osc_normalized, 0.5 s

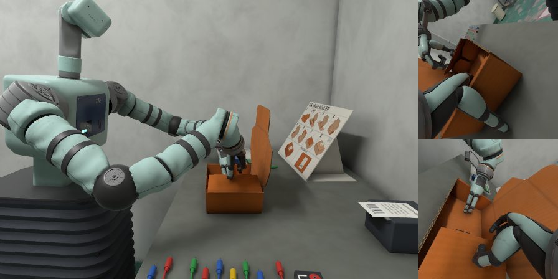R 559 -57 91, 4 7 -100, 43 90 8, 20, tips 17 17 90, 13 64 91, 5 36 62. L 533 114 14, 21 3 -98, -6 100 2, 80, tips 13 6 105, 17 -87 105, 4 -85 105. Base. Camera 540 -848 368, -8 98 -20, 100 8 0

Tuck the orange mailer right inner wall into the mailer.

[0.042, -0.511, 0.284, 0.296, -0.132, 0.024, 0.34, -0.026, -0.031, 0.004, 0.005, 0.016, -0.001, 0.000, 0.000, 0.000, 0.000, 0.000, 0.000, 0.000, 0.000, 0.000, -0.60, 0.000, 0.000, 0.000, 0.003, 0.008, -0.002, -0.006, -0.001, 0.003, 0.000, 0.000, 0.000]
